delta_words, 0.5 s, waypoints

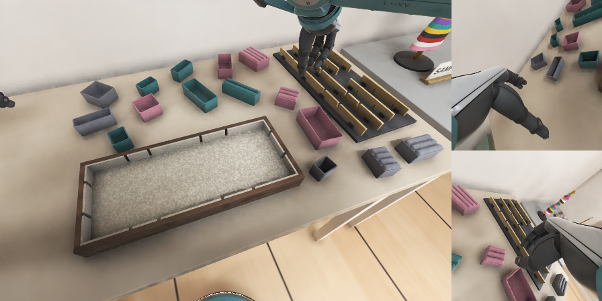R 186 266 431, 4 100 3, 72 -5 69, 24, tips 15 27 124, 21 66 125, 4 66 125. L -427 269 253, 0 100 0, 0 0 -100, 96, tips 15 12 123, 21 -106 124, 4 -106 125. Base. Head 0 54. Camera 395, 0 81 59, 100 0 0

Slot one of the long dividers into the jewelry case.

R right 63 down 23 away 70 tipaway 1 cw 16 tipright 1 open 1t500500500i500501500m500500500 L right 0 B500500500
